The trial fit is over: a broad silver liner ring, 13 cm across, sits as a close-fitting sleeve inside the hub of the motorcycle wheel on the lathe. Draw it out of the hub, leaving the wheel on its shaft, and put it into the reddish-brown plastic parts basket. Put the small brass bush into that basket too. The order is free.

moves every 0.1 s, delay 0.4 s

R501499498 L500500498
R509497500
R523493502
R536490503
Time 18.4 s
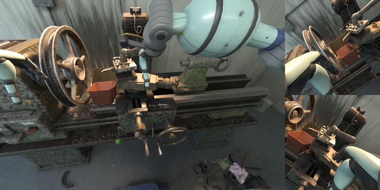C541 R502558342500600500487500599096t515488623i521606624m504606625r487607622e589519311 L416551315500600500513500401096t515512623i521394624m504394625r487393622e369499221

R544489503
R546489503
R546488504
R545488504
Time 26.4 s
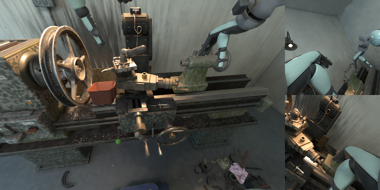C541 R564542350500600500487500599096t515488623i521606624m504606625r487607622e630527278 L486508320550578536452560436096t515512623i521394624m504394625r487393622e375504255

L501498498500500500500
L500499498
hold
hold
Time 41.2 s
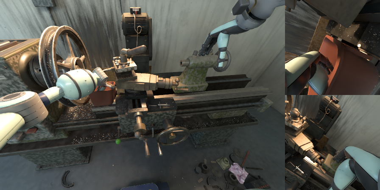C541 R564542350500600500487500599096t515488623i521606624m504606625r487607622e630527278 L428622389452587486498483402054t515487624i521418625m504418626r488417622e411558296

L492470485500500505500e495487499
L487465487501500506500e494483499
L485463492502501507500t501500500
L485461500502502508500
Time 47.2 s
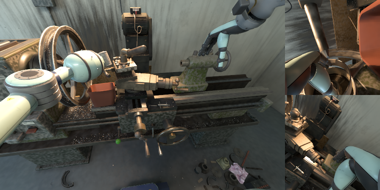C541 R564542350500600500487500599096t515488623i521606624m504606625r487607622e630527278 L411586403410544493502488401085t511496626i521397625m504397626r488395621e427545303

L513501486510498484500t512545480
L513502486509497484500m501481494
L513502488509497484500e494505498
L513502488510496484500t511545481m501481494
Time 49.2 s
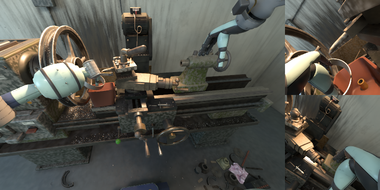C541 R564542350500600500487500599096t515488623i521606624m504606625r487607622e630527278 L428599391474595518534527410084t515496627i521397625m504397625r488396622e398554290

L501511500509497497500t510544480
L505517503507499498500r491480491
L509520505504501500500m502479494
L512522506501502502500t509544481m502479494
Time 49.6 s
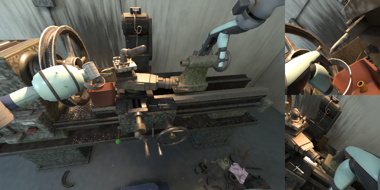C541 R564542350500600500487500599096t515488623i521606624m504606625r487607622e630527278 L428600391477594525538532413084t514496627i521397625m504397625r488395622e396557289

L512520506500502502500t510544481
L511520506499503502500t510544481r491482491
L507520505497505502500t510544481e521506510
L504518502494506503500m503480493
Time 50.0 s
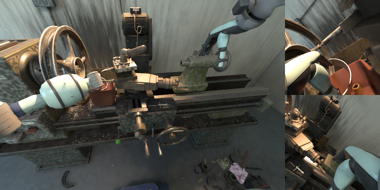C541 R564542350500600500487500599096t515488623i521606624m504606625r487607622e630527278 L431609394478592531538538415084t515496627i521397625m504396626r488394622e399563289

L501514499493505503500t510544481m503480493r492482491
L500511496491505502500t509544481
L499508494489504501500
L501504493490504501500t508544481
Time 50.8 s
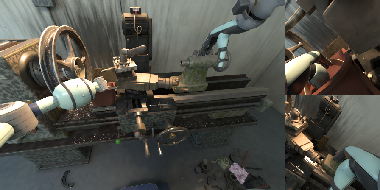C541 R564542350500600500487500599096t515488623i521606624m504606625r487607622e630527278 L435623395476596515524521405084t515496627i521397625m504396626r488396622e406565293

L501501495495501500500
hold
L501498497r491481491
Lt507544481m504481493
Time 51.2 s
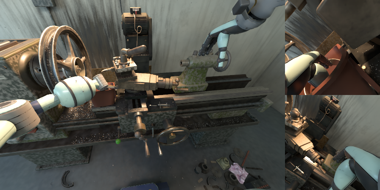C541 R564542350500600500487500599096t515488623i521606624m504606625r487607622e630526278 L435625392476597504521510403084t514496627i521397625m504396626r488396622e408564293

Lt503518495i500502500m501497498r498498499
Lt502510497i500506500m501505499r499506500
Lt502508498i500508500m500505500r500505500
Li500506499m500505500r500504500
Lt500500499i500501499m500506500r500505500
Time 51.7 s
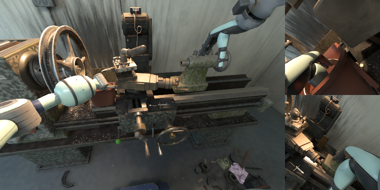C541 R564542350500600500487500599096t515488623i521606624m504606625r487607622e630527278 L435626392476597502521507402084t513496627i521397625m504396626r488396621e408564294

Lt501498499i500501500m500505500
hold
Lt500496500i500504500m500502500
Lt500499500i500501500m500501500
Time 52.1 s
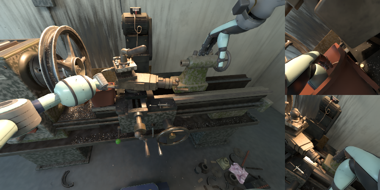C541 R564542350500600500487500599096t515488623i521606624m504606625r487607622e630527278 L435625392476597502521507402082t515503625i521407625m504404625r488403622e408563294

Li500499500m500500501
Lm500499500
hold
Lt500501500
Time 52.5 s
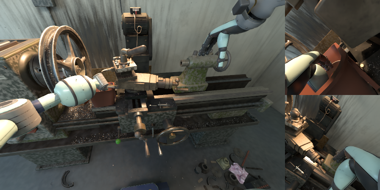C541 R564542350500600500487500599096t515488623i521606624m504606625r487607622e630527278 L435626392476597502521507402075t515499624i521409625m504408625r487406622e408563294

L499498498501501501500t500497500i500503500m500503500r500503500
L497495500503501503500t500496500i500506500m500505500r500507500
L495492502505500506500t500496500i500504500m500505500r500505500
L493490503507500509500t500496500i500504500m500505500r500505500
L491489503509499510500t500496500i500504500m500505500r500504500e510498505
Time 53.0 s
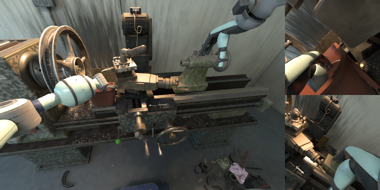C541 R564542350500600500487500599096t515488623i521606624m504606625r487607622e630527278 L435625392476597503520508402075t515498624i521408626m504407625r487407622e408563294

L489487504511498511500t500496500i500504500m500504500
L487484503513497511500t500493500i500503500m500502500r500502500
L485481499513495510500t499500500i500501500m500501500
L485476493513493506500t500497500i500502500m500502500
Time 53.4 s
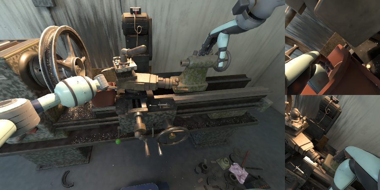C541 R564542350500600500487500599096t515488623i521606624m504606625r487607622e630527278 L431622395465593512519520404063t515493624i521414626m504414625r487414622e407562294

L485469487514491502500t500501500i500501500m500501500
L488466481512492499500i501500500
L495467479508496497500i500499500m500499500e487491495
L499475483504499497500t500501500
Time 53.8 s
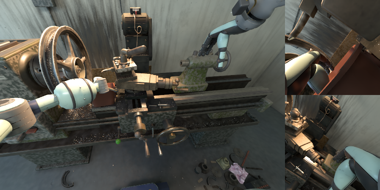C541 R564543350500600500487500599096t515488623i521606624m504606625r487607622e630527278 L425613396451583527521541411057t515489625i521417626m504417625r487416622e404562293

L501488491
hold
hold
L500499499
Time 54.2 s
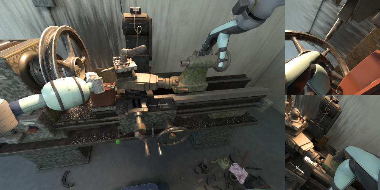C541 R564542350500600500487500599096t515488623i521606624m504606625r487607622e630527278 L422600389452581534529552420057t515489625i521417626m504417625r487416622e396558289

hold
L501496497501500499500
L506486492502502498500
L512476484503504497500
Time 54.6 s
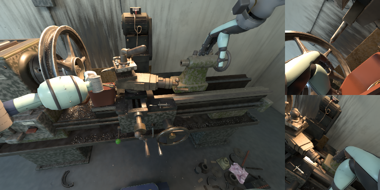C541 R564542350500600500487500599096t515488623i521606624m504606625r487607622e630526278 L422600388452581534529551419058t515489625i521417626m504417625r487416622e396557288

L518479471504506496500
L522491460505507495500e487503489
L522507456505507496500e487509487
L520522457505507496500e491518487
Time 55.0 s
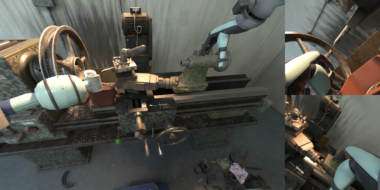C541 R564542350500600500487500599096t515488623i521606624m504606625r487607622e630526278 L423596386454581537529552420058t515489625i521417626m504417625r487416622e394557287

L518534460504507496500e494523487
L515537466503506496500e497523489
L511538476503505497500e499522491
L507536485502505497500e502519494
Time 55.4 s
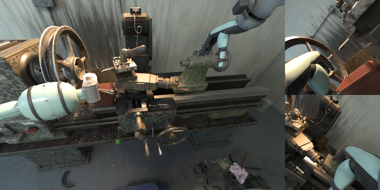C541 R564542350500600500487500599096t515488623i521606624m504606625r487607622e630527278 L433594371464581547524557421058t515489625i521417626m504417625r487416622e387557282

L504529493501504497500
L502523496501502498500
L501512497
hold
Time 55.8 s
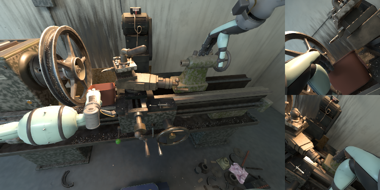C541 R564542350500600500487500599096t515488623i521606624m504606625r487607622e630527278 L439612358474580555520560422058t515489625i521417626m504417625r487416622e383568274

hold
hold
L499501504
L498503508
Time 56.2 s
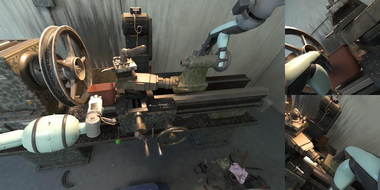C541 R564542350500600500487500599096t515488623i521606624m504606625r487607622e630527278 L440618357477580556520560422058t515489625i521417626m504417625r487416622e384571273

L498503508
L498502507500501500500
L496502506501503499500
L493503505502504499500
L492504505502504498500
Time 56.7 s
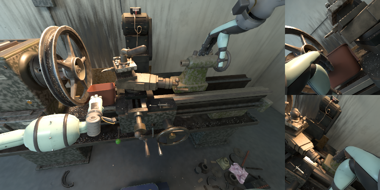C541 R564542350500600500487500599096t515488623i521606624m504606625r487607622e630527278 L439619360477580556520560422058t515489625i521417626m504417625r487416622e384572273

L489507507501504498500
L488509510501505498500i500496500
L487511511501505498500m500497501
L487513511500504498500i501493501m500495502e500499501
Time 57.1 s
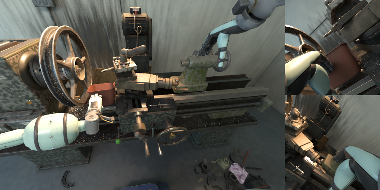C541 R564542350500600500487500599096t515488623i521606624m504606625r487607622e630527278 L438620363480579558517561423056t515489625i521419625m504418625r487416622e383571272

L487514511499504498500i501492501
L487517513498504499500i501491501m500493503r500497501
L487519514496503499500i501490501
L489520513i501489501m499492503r500496501
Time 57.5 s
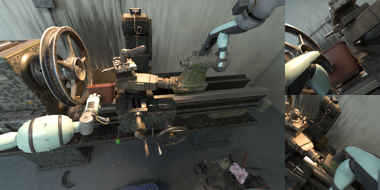C541 R564542351500600500487500599096t515488623i521606624m504606625r487607622e629527280 L435621366486576563513564425054t515490625i520422625m504420624r487418621e380571270

L490520513494500498500i501488501m499491503r500495501
hold
Li501492500m499493502
Lm499495502r500501500
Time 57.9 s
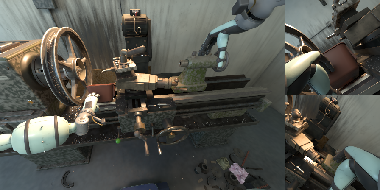C540 R564542352500600501487499599096t515488623i521606624m504606625r487607622e628527283 L432620369491573567509568427055t515490625i521420625m504420624r488418621e377570271

Li500499500m499497502r500502500
hold
L495515512i500501501m499498503
L496511507i500502501m499499503r500501500
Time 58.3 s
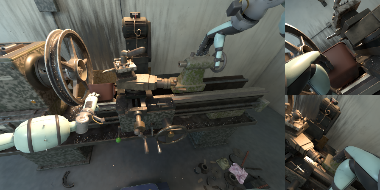C540 R563541356500600501487499599096t515488623i521606624m504606625r487607622e626527290 L431621374492573567509568427062t515490625i522411625m504414625r488414622e378572278

L497505503i500503501
L499501501t500499500i500499500m500499502r500501500
L499501500t500496500i500502500m500503500r500504500
L499503497t500492500i500505500m500506500r500508500
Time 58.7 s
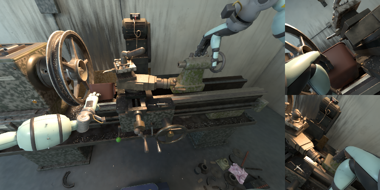C539 R563543358500600500487500599096t515488623i521606624m504606625r487607622e625527292 L432620375491573567509568427061t515490624i521412626m504415625r488415622e378572278

L497505494t500490500i500507500m500508500r500510500
L496506491t500489500i500507500m500508500r500510500
L497504492t500490500i500507500m500509500r500510500
L500502494499500500500t500490500i500508500m500510500r500511500
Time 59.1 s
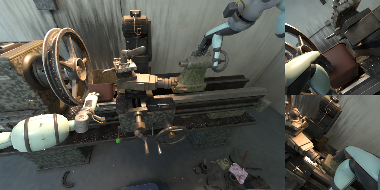C541 R563543354500600499487501599096t515488623i521606624m504606625r487607622e628527282 L434619367492575565509566425053t515488625i521418625m504421625r488419622e377569268

L502503496t500494500i500508501m500504501r500505500
L502504495t500496500i500504500m500504500r500504500
L501503493t500497500i500505500
L501502492t500495499i500504499e504500505
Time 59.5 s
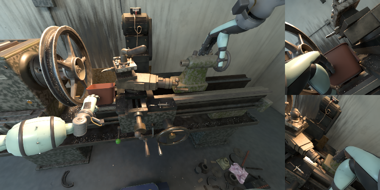C541 R564542351500600500487500599096t515488623i521606624m504606625r487607622e630527279 L433620364492576564510565424031t515476625i521429625m504431625r488430622e377569266

L501502493t501489497i499507498m500504499
L502502495t500499500i500501500m500499500
L501503495m500499501
L501502496t499505501
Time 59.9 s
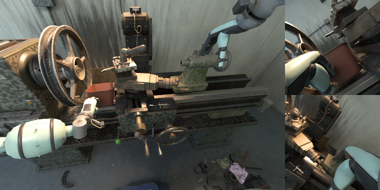C541 R564542350500600500487500599096t515488623i521606624m504606625r487607622e630526278 L434622361492577564510564424017t515469625i521437626m504438625r488438622e376570264

L500500496
hold
L500499499m500501499
hold
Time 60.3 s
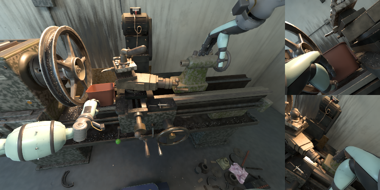C541 R564543350500600500487500599096t515488623i521606624m504606625r487607622e630527278 L434624359492577564510564424013t515466624i521439625m504438626r488438622e376570264

hold
hold
L500499499
L500500501499500500500
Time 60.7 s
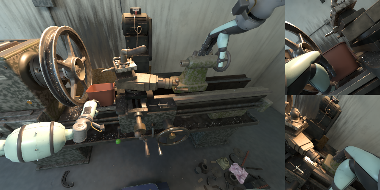C541 R564542350500600500487500599096t515488623i521606624m504606625r487607622e630527278 L434624359492577564510564424014t515468624i521439625m504439625r488438622e376571264

L501501504
L501502505
L501502504499500500500
L501502503
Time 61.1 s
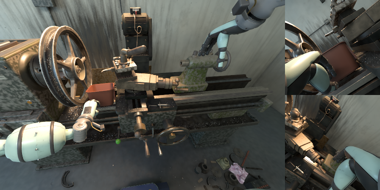C541 R564542350500600500487500599096t515488623i521606624m504606625r487607622e630527278 L434624360492577563510564423014t515468624i521439625m504439625r488438622e376571264

L500501504
L499501504
L498501504m500498501
L498503505499500500500
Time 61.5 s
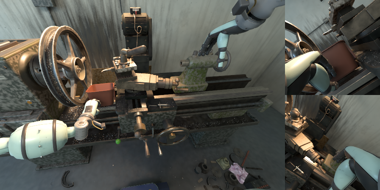C541 R564543350500600500487500599096t515488623i521606624m504606625r487607622e630527278 L434625362492578562510563423014t515468624i521439625m504439625r488438622e378571265

L497504506m500495502
L500500499m500493503
Lm500491503
Lm500493502
